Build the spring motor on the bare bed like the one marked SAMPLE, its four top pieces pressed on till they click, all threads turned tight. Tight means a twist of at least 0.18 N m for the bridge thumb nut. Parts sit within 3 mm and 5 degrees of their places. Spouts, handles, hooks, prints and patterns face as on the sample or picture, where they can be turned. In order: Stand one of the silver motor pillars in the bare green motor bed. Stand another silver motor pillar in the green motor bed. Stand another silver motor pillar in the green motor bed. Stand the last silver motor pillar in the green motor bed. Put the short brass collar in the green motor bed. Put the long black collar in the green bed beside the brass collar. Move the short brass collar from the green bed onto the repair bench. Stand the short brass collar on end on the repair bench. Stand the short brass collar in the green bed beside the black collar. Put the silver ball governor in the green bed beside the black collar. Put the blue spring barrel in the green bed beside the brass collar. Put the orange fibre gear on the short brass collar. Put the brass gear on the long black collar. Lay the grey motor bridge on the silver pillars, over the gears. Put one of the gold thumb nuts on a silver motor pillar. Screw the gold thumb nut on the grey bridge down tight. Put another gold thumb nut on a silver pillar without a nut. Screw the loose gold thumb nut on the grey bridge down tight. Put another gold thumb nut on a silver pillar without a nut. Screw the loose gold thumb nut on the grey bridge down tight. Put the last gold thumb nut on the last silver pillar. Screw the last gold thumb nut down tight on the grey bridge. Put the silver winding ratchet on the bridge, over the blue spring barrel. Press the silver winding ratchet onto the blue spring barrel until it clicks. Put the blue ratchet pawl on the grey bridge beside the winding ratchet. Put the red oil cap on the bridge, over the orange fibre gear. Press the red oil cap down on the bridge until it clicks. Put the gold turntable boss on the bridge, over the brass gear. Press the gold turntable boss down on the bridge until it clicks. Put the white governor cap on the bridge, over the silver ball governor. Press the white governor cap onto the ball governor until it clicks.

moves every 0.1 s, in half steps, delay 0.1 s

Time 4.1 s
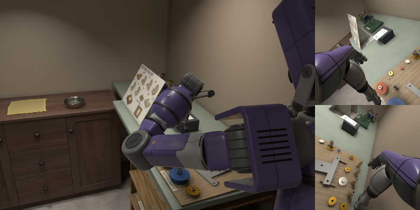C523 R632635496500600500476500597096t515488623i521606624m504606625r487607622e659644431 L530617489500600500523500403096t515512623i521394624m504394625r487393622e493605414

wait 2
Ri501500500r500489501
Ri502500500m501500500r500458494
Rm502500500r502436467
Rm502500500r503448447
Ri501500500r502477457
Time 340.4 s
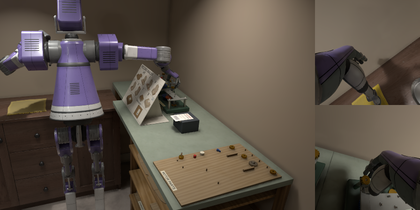C523 R535651698500600500600500493024t515527624i524567625m507567625r490540566e512579628 L315617705500600500526500404096t515512623i521394624m504394625r487393622e280605629

Rt500499500i500495500m500496500
Rt500501500i499500500m499500500
Rt501512497i499496498m499496498r500500499
Rt502524492i498490497m499491496r500500497
R500502500500502500500t503531488i498485495m500487494
R500500500500516500500t503529488m500487494r500500497
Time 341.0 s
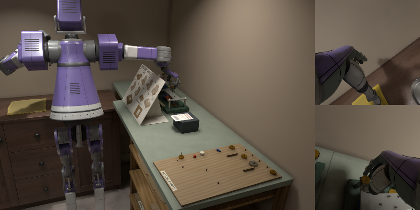C523 R535651698500600500600500493019t515530624i524565625m506564625r490540564e512579628 L315617705500600500526500404096t515512623i521394624m504394625r487393622e280605629

R500500500500532500500i498485495m500486494r500500497
R501500502500544500500
R500500500500552500500t505529488r500500497
R499500498500556500500t505525490i498488496m499486495r500501497
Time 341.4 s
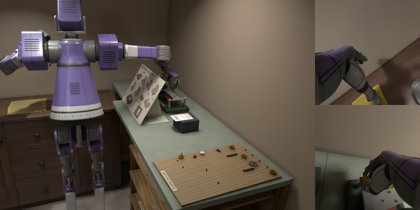C523 R535651698500600500597500474017t513531624i524563625m507565625r490540561e511578634 L315617705500600500526500404096t515512623i521394624m504394625r487393622e280605629

R499500498500554500500t508527489m498485494
R499500498500554500500t510528489i497487496m498483493r500501498
R501500497500554500500i496487495m499484493r500501498e482490551
R501500497498552501500t511527489
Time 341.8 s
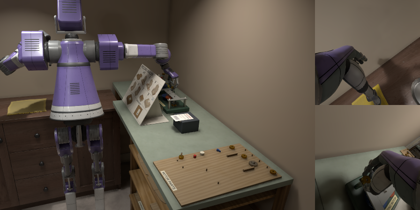C523 R536651699500600500580500440015t510533623i525562625m505564625r490541558e508577644 L315617705500600500526500404096t515512623i521394624m504394625r487393622e280605629

R501500497498544501500
R498500497498528501500t513528489r500501499
hold
hold
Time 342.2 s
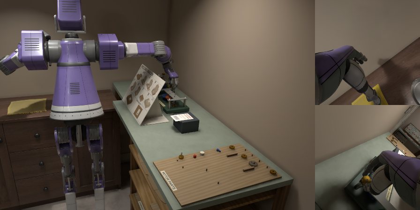C523 R536651699500600500561500421015t509532623i525561625m506564625r490542556e504576652 L315617705500600500526500404096t515512623i521394624m504394625r487393622e280604628

hold
R498500497500516500500t514528488
R498500497500530500500
R498500497500524500500
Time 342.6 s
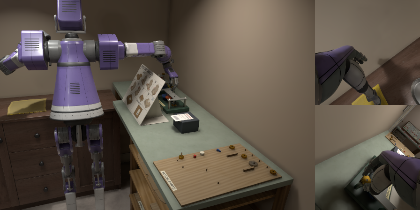C523 R536651699500600500556500417015t511532623i525562625m506564625r490543555e504576653 L315617705500600500526500404096t515512623i521394624m504394625r487393622e280604628

hold
hold
R499500498500500500500
hold
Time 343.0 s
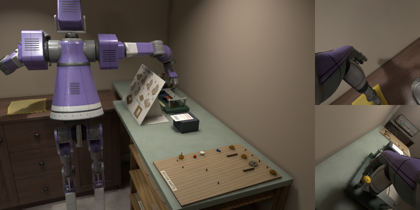C523 R536651699501600500548500412016t513532623i525562625m506564625r490543555e502576655 L315617705500600500526500404096t515512623i521394624m504394625r487393622e280604628

hold
hold
R499500498501496502500t511525490i497488496m500487494
R498500497501490502500t505511497i499495498m500494498
R499500498501484502500t500499500i500501500m500501500
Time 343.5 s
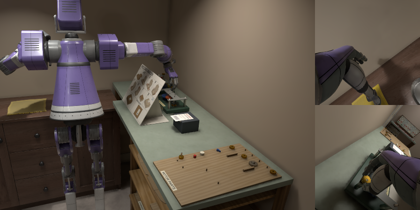C523 R536651699500600500550500413016t513532624i525562625m506564625r490543555e502576655 L315617705500600500526500404096t515512623i521394624m504394625r487393622e280604628

R499500498498478501500
R497500499500484500500t500499500i499502500m500502500
Rt500499500i500502500m500502500
R500500500t500498500i500503500m500503500
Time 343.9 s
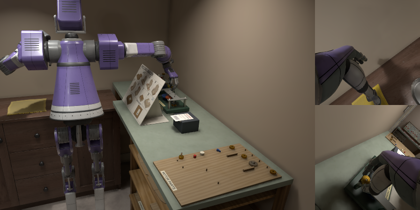C523 R536651699500600500559500419020t513529624i525564625m506566625r490543555e504576652 L315617705500600500526500404096t515512623i521394624m504394625r487393622e280604628

Rt500498500
R500496500t500497500i500502500m500502500
R507480500500498500500t501496500i499502500r500498505
R514464501500492500500r500499505
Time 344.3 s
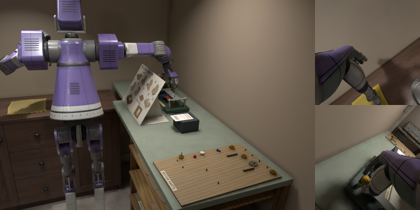C523 R536651699500600500559500419026t513527624i525568625m506569625r490543555e504576651 L315617705500600500526500404096t515512623i521394624m504394625r487393622e280604628

R521466499500474500500t502498500r500499505
R526478496500454500500r500499506
R533488496500442500500m501500500
R538494498500440500500r500499504
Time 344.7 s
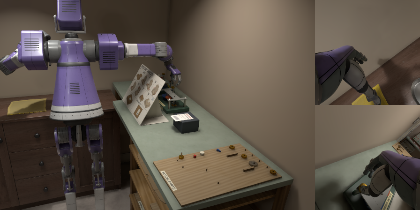C523 R540645698500600500576500435029t515524624i524569625m506569625r490541563e507576645 L315617705500600500526500404096t515512623i521394624m504394625r487393622e280604628

R538496498500444500500
R536496497500448500500r500500501
R526498496500462500500
R515498498502476499500
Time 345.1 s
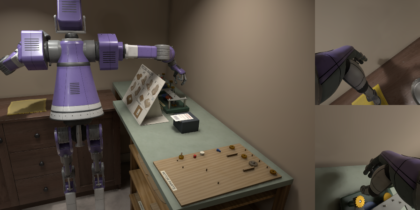C523 R548644698499600500595501468029t515524624i524569625m507569625r490540566e511577635 L315617705500600500526500404096t515512623i521394624m504394625r487393622e280604628

R507500500502488499500
hold
hold
hold
B496500498
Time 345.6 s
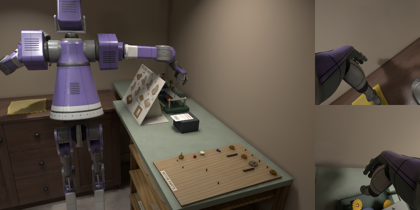C523 R549644698500600500597500476029t515524624i524569625m507569625r490540566e511578631 L315617705500600500526500404096t515512623i521394624m504394625r487393622e280604628

B485502492
B469504483
B454506475
B445507471
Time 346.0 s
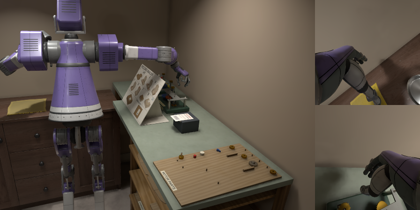C523 R552644690500600500596500474029t515524624i524569625m507569625r490540566e513578623 L318618702500600499524499403096t515512623i521394624m504394625r487393622e282604625

B441508469
B446507471
B454506475
B468504482
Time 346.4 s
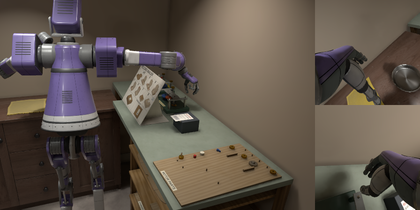C523 R563644647500600501594500465029t515524624i524569625m507569625r490540566e517578590 L331617681500600500515500401096t515512623i521394624m504394625r487393622e287604611

B484502490
B493499495
B490495494
B479490488
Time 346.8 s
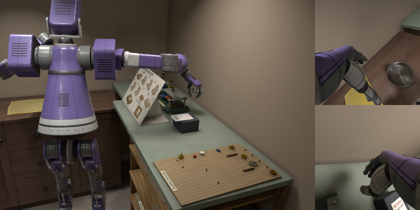C523 R566644636500600500593500462029t515524624i524569625m507569625r490540566e519578575 L335617677500600500512500401096t515512623i521394624m504394625r487393622e290604606

B467486481
B456482475
B448479470
B442477466
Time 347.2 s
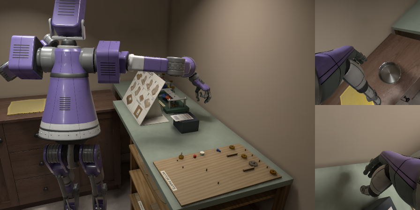C523 R576644617500600500591500458029t515524624i524569625m507569625r490540566e526578559 L347617668500600500508500400096t515512623i521394624m504394625r487393622e298604600

B437475463
B434474462
B434473462
B435474462
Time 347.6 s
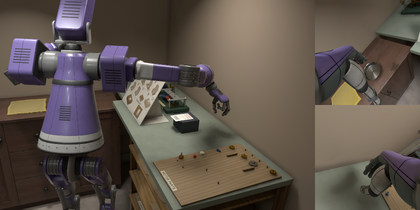C523 R595644568500600500585500448029t515524624i524569625m507569625r490540566e538578522 L374617645500600500496500400096t515512623i521394624m504394625r487393622e316604585

B437475463
B442477466
B448479470
B456482474
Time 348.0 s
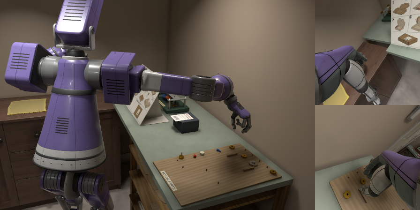C523 R608644523500600501579501439029t515524624i524569625m507569625r490540566e546578482 L396617623500600500486500401096t515512623i521394624m504394625r487393622e332604569

B465485479
B474489484
B485493491
hold
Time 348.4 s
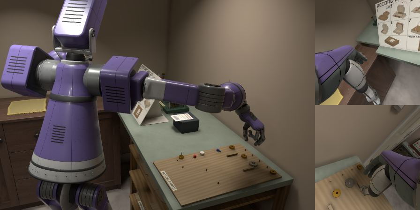C523 R613644500500600501576501435029t515524624i524569625m507569625r490540566e549578458 L406617610500600500481500402096t515512623i521394624m504394625r487393622e341604558

hold
hold
hold
hold
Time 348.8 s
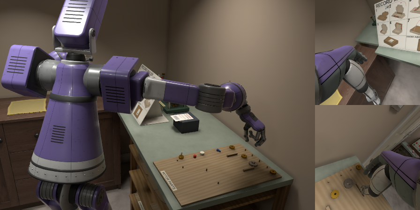C523 R613644499500600500576500435029t515524624i524569625m507569625r490540566e549578456 L407618610500600500480500402096t515512623i521394624m504394625r487393622e342604557

hold
hold
hold
R510508494500492500500
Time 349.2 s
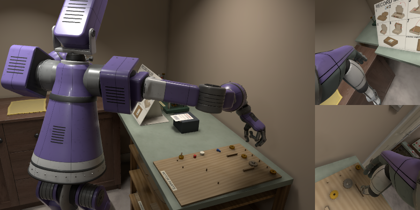C523 R613644498500600500576500435029t515524624i524569625m507569625r490540566e549578456 L407617610500600500480500402096t515512623i521394624m504394625r487393622e342604557

R524516485500480500500
R538530474500466500500
R551540469500456500500
R562548460500448500500
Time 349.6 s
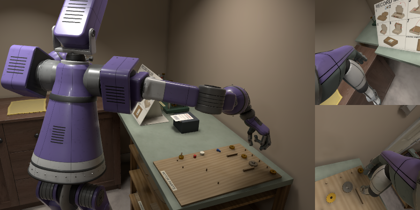C523 R617647496500600500583500445029t515524624i524569625m507569625r490540566e549578454 L407617610500600500480500402096t515512623i521394624m504394625r487393622e342604557

R566550459500444500500
R563546461502446499500
R553540468502452499500
R540530473501464497500
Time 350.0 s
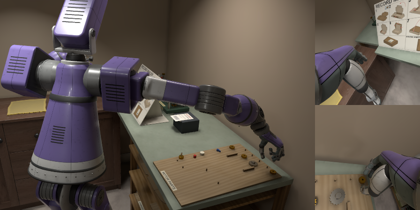C523 R630657488499600500598501479029t515524624i524569625m507569625r490540566e549578454 L407617610500600500480500402096t515512623i521394624m504394625r487393622e342604557

R528516485501478497500
R515506493501490497500
hold
hold
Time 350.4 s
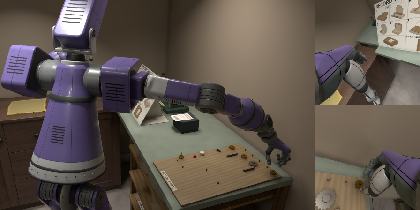C523 R636661484500600500600500497029t515524624i524569625m507569625r490540566e550579459 L407617610500600500480500402096t515512623i521394624m504394625r487393622e342604557

R501516497
R501530497498500501500
R500542500
R500542500
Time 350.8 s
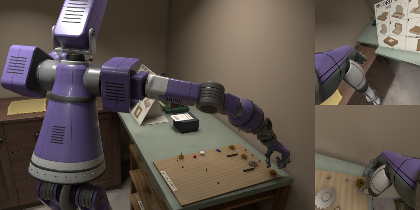C523 R636665484500600500600500498029t515524624i524569625m507569625r490540566e550579461 L407617610500600500480500402096t515512623i521394624m504394625r487393622e342604557

R502538499
R502530499
R500518500
hold
